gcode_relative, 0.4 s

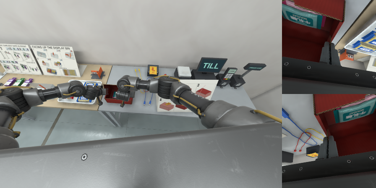R 537 51 138, 57 -10 -81, 21 98 3, 2. L 571 251 139, 57 -10 -82, 12 99 -3, 2. Base. Camera 118 -6 798, 52 -5 -85, -9 -100 0

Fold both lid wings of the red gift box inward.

T1 G91 G1 X0.4 Y-0.1 Z-0.2 A0.0 B0.0 C0.0 S20.1
T2 G91 G1 X0.0 Y0.0 Z0.0 A0.0 B0.0 C0.0 S0.5
